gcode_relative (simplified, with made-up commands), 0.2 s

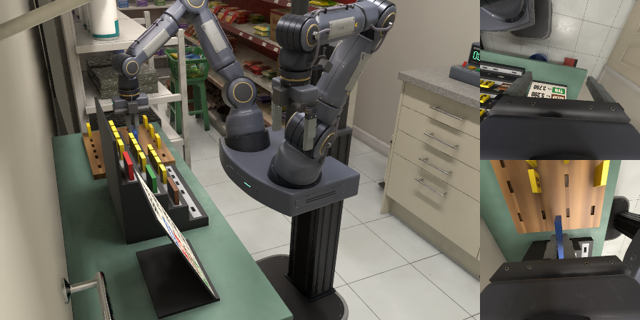R 428 -277 142, 0 0 -100, -99 11 0, 11. L 241 360 331, 0 0 -100, 0 100 0, 110. Base. Camera 788 1098 724, -44 -78 -45, -87 49 0

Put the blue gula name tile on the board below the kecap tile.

T1 G91 G1 X-36.9 Y31.6 Z5.0 A0.0 B0.0 C0.0 S0.0
T2 G91 G1 X-0.4 Y0.1 Z0.1
